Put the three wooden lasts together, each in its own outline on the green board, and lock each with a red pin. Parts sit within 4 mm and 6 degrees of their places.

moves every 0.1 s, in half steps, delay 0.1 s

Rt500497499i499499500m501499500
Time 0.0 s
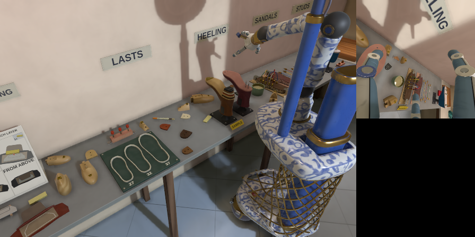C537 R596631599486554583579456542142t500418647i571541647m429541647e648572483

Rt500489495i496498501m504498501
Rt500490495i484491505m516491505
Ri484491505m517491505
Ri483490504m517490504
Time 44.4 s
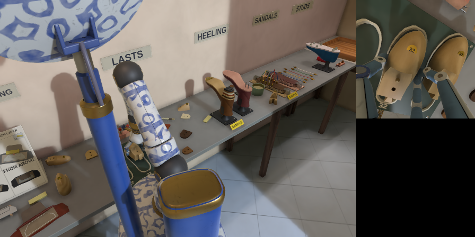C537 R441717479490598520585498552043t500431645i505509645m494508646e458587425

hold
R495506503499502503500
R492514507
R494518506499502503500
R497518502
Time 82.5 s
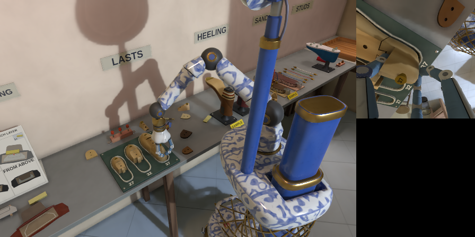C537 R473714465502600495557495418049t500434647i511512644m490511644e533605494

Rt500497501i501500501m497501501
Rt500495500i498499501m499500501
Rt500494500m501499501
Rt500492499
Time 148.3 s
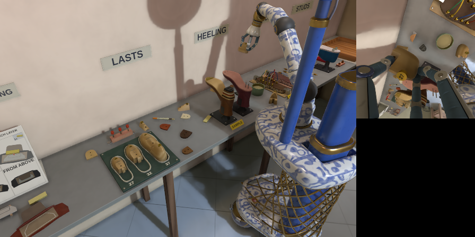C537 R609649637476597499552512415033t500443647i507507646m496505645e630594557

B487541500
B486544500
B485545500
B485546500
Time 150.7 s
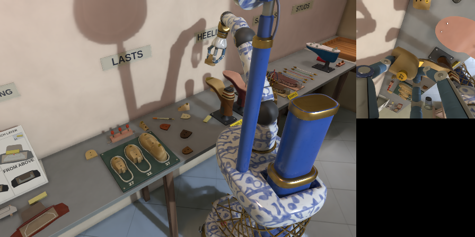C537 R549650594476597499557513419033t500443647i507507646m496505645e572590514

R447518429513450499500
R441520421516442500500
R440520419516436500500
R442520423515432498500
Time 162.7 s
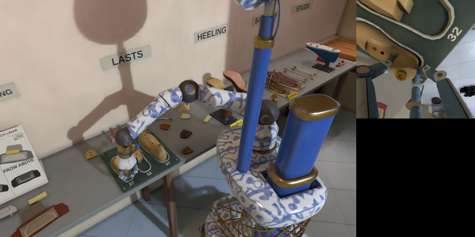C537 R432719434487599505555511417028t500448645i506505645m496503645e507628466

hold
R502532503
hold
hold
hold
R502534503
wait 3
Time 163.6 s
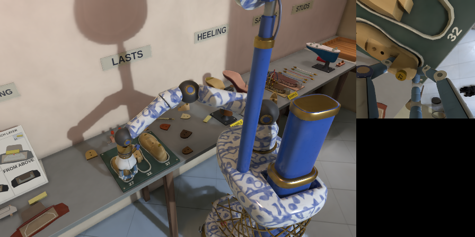C537 R432719434487599505555512417028t500448645i506505645m496503645e507628466

R502536503
hold
R502538503
R502538503487500489500
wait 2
R502540503
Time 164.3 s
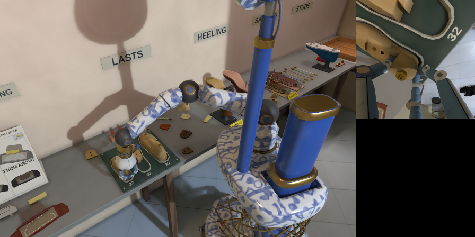C537 R432719434487599505554511417028t500448645i506505645m496503645e507628466

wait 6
R502542503
hold
hold
hold
R502542503486498487500
hold
hold
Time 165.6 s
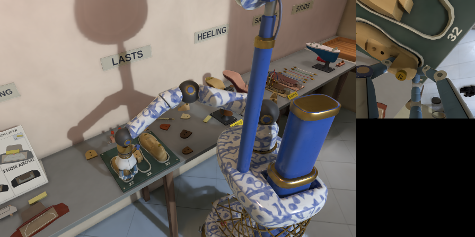C537 R432719434487599505555511417028t500448645i506506645m496503645e507628466

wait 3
R502544503t500493501i496496496m503498497
Rt500484499i509503501m492504501
Rt500481498
Rt500483498m491506502
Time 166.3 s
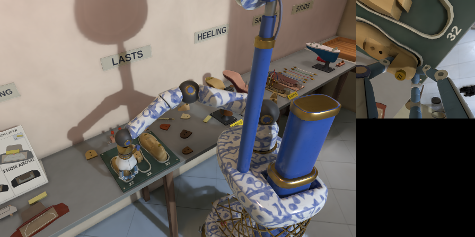C537 R432719433487599505555511417034t500443643i510506645m493504645e507628466

Rt500490500m493504502
R499536510487500489500t500498502
Rt500507504
Rt500510505
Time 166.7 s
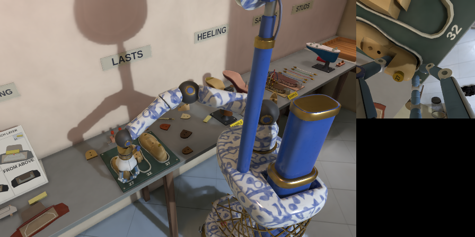C537 R432720433487599505554511417047t500440641i515508646m485508647e507628466

Rt500510505
Rt500510504
R504540502t500510504
Rt500508504
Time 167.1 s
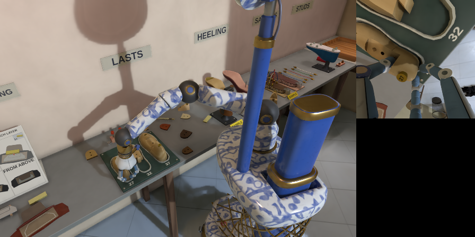C537 R432719434487599505554512417044t500445644i515509646m485509647e507628466

R504538502t500506504
R504520502t500502503
R502496503t500496502
R500472504t500489500
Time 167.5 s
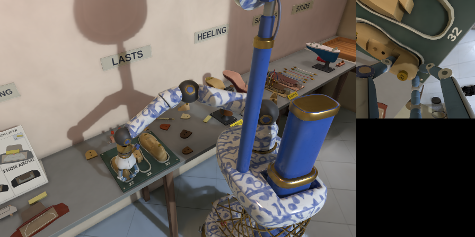C537 R432718434489599503555509417043t500445647i515509646m485509647e507628467

R499450503t500479497
R499442503t500487497
R498448501t500500499
R498460501t500507501
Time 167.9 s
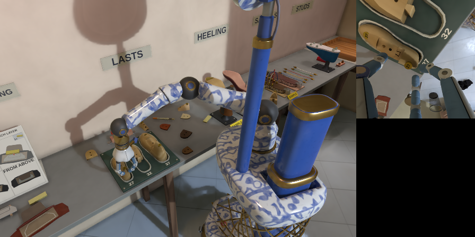C537 R432708435491600499555504417055t500428645i515509646m485509647e508625468

R501472502t500507501
R500486500
hold
hold
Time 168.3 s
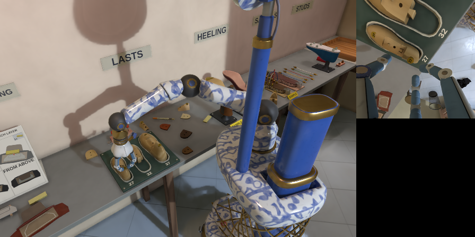C537 R432702435492600499555504417050t500436646i515509646m485509647e509622468

Rt500500501
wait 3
R501502502
hold
R500502500
hold
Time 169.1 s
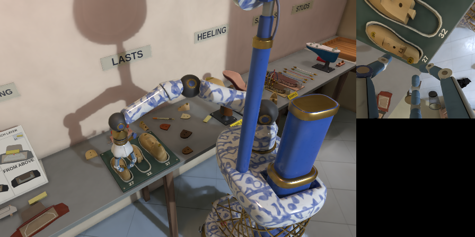C537 R432703435492600499555503417049t500436647i515509646m485509647e509622469

hold
B501496500
B503484500
B505471500
B505466500
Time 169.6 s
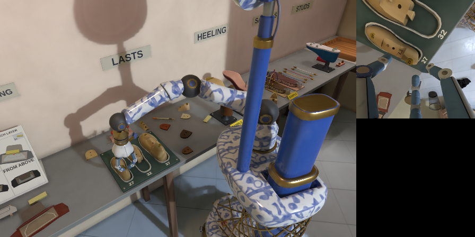C537 R434703436492600499555503417049t500436647i515509646m485509647e511623470

R503498501 B504474500
B502489500
hold
hold
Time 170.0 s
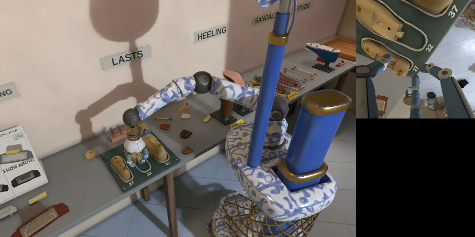C537 R444703441492600499555504417049t500436647i515509646m485509647e521622475

hold
hold
hold
R500478500500504500500
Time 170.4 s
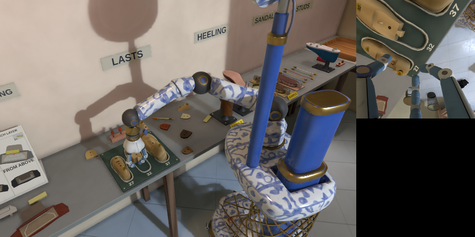C537 R444703441492600499555504417049t500436647i515509646m485509647e521622474

R500456500500508500500
R500436500500512500500
R500424500499516498500
R503406501499520498500
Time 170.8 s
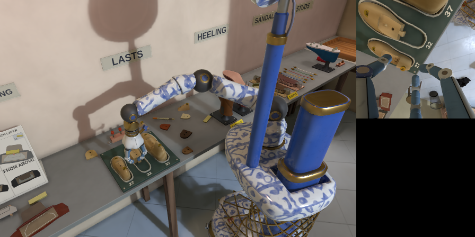C537 R444695441492600499550504414049t500436647i515509646m485509647e522619473

R507394505499524498500
R523392519499528498500
R541398534499530498500
R564422551499534498500
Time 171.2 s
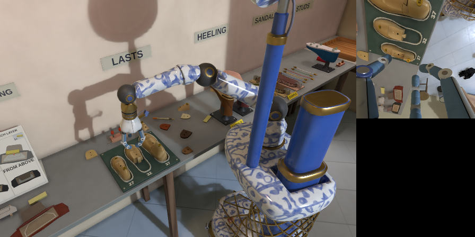C537 R446673442492600500534502406049t500436647i515509646m485509647e527610472

R584452565499536498500
R594476575498538497500
R598492577498538497500e593430553
R598500577498540497500
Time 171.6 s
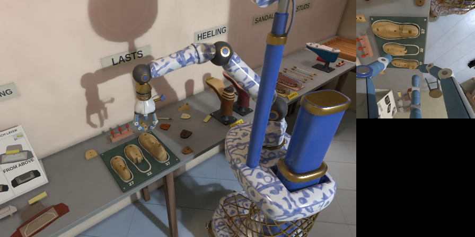C537 R465660457493600501504501400049t500436647i515509646m485509647e548588485

R598500577498542497500
R598500577498544497500
R598502577498546497500
R599502579498546497500
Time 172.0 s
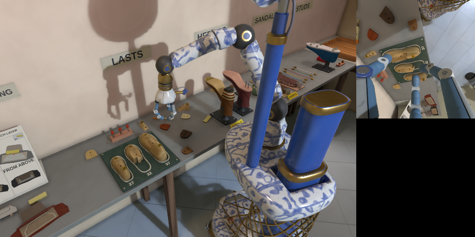C537 R484660472494600501477500403049t500436647i515509646m485509647e565578487

R598502577499546498500
R600502576499548498500
R601502578501550497500
R599500579501550497500
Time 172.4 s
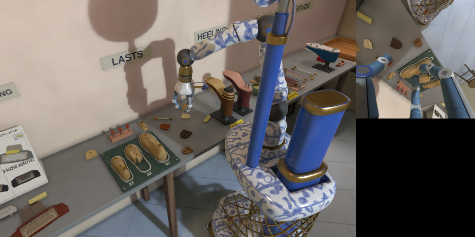C537 R505661488494600502445499417049t500436647i515509646m485509647e584570477

R598500577499552498500
R598502577499552498500
R598502577501552497500
R601502578501552497500
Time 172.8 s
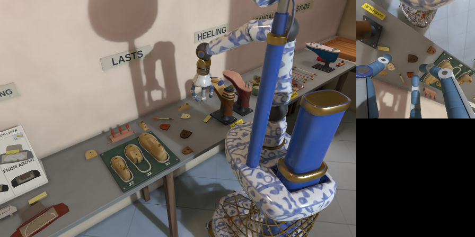C537 R526661504496600503417498444049t500436647i515509646m485509647e593568464

R601502578501552497500
R600502576502554499500
R598502577502554499500
R598502577502554499500
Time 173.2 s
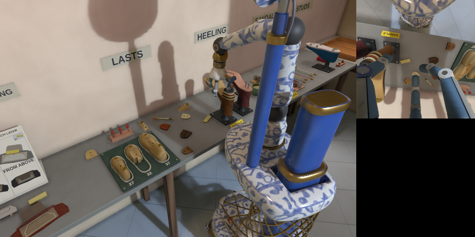C537 R547661521497600504402498480049t500436647i515509646m485509647e595568459

R601502578502552499500
R601502578502552499500
R600502576502554499500
R600504576502554499500
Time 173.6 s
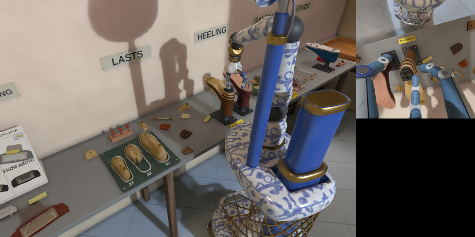C537 R568661537498600506402497520049t500436647i515509646m485509647e596567464

R598502577503552501500
R601502578503550501500
R601504578502550499500
R601504578503550498500
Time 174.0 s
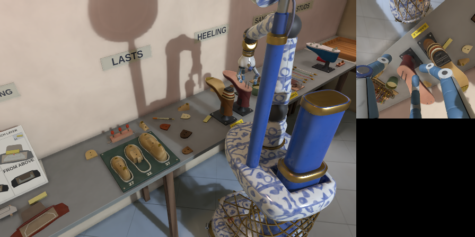C537 R590661554499600506417496556049t500436647i515509646m485509647e599568475

R600504576504550500500
R600502576504548500500
R601502578503548501500
R600504576503546501500
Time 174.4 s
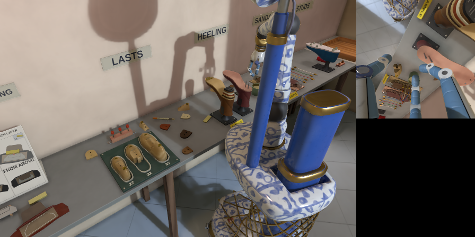C537 R611661570501600508443494582049t500436647i515509646m485509647e604571489

R600504576504546500500
R598504577505544501500e543542570
R600506576505542501500
R602508577503540501500
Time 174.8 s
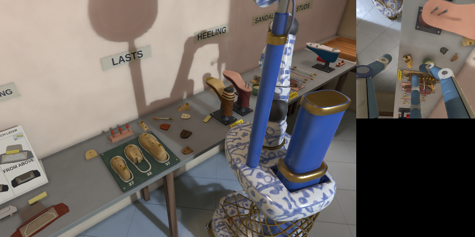C537 R632661587502600509474492596049t500436647i515509646m485509647e612579505

R598514577503538501500
R590536572504536500500
R583560563504536500500
R561588546504534500500
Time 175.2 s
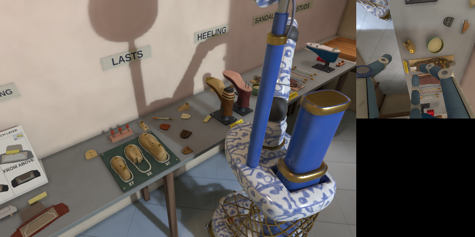C537 R653665603503600509503491600049t500436647i515509646m485509647e622594521

R538608529504530500500
R519610512504526500500
R507604505503522501500
R503590501503518501500
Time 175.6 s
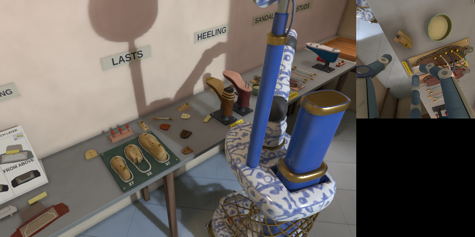C537 R662685610504599510525489596049t500436647i515509646m485509647e627607530

R500574500503516501500
R499556498503512501500
R499542498500506500500
R500522500
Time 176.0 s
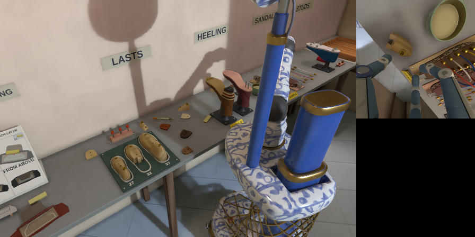C537 R662702610504599511537488592049t500436647i515509646m485509647e627612533

hold
hold
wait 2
Rt500492500
hold
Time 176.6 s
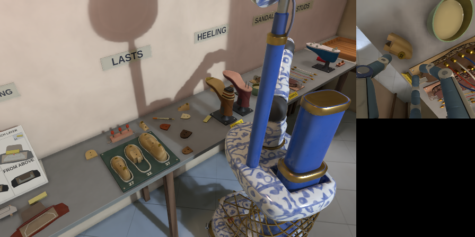C537 R662704610505599511538488592049t500436647i515509646m485509647e627614534

Rt500492500
R500500500500502500500
hold
hold
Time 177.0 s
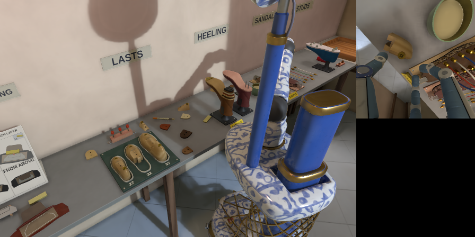C537 R662704610505599511538488592056t500427647i515509646m485509647e627614534

hold
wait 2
R491504496
R483510494
R483520494502498499500
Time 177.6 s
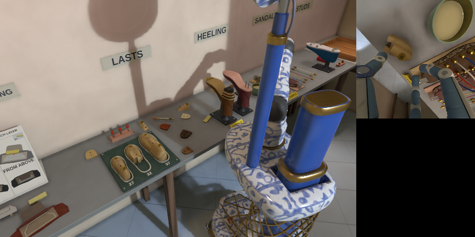C537 R661705609505599511539488592056t500427647i515509646m485509647e627613534

R491530496
R495532499
R497532499
R500528500
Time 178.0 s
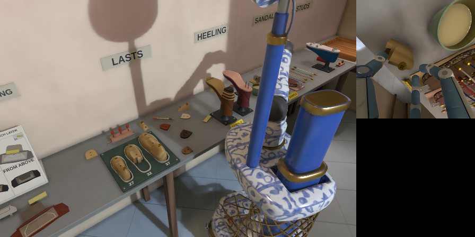C537 R659711609505599512538487592056t500427647i515509646m485509647e626614535

R500522500
R500516500
R500512500
hold
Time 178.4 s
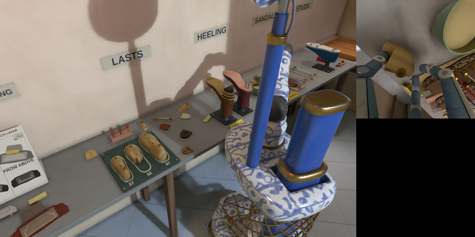C537 R659716609505599512538487592056t500427647i515509646m485509647e626616536

Rt500499500
R500500500t500496499
Rt500493498
Rt500509500i498499500m503498500
Rt500517500i496498500m505497499
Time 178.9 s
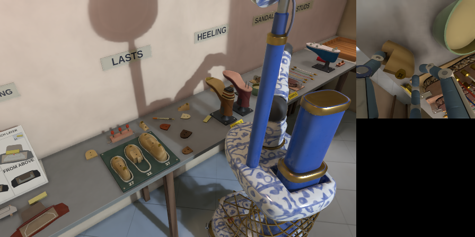C537 R659717609505599512538487592059t500422646i515509646m485509647e626617536

Rt500517501m505497500
Rt500507500i496498500m505497500
Ri496498500m504498500
Ri496498500m505497500
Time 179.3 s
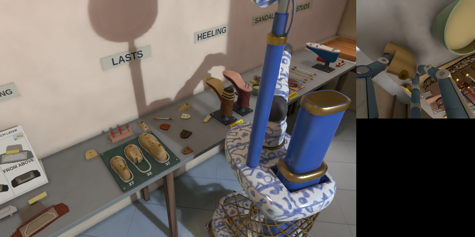C537 R659717609505599512538487592041t500438646i511506647m490505647e626617536

Ri496498500m505497500
Ri496497500m501500500
Ri495497500m500500499
Rt500512500i493496496m508495495
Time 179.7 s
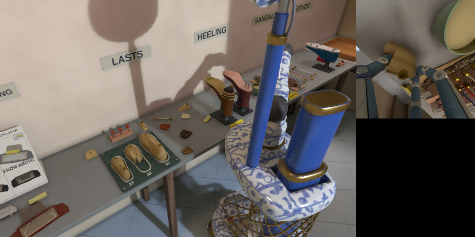C537 R659717609505599512538487592038t500437646i508505647m493504648e626617536

Rt500524499i483490487m520488486
Rt500534496i474484476m529483475
Rt500535495i473482474m529481473
Rm528481474
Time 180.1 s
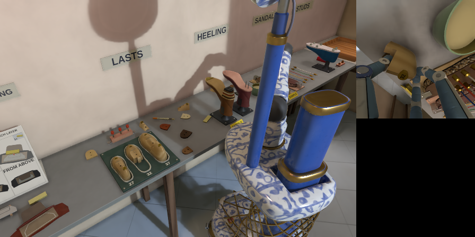C537 R659717609505599512538487592032t500440646i505505646m497505646e626617536

Ri474482476m526480476
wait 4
Rt500534496i475481476m525479476
R499498498
hold
hold
hold
R500488500i475481476m524478477
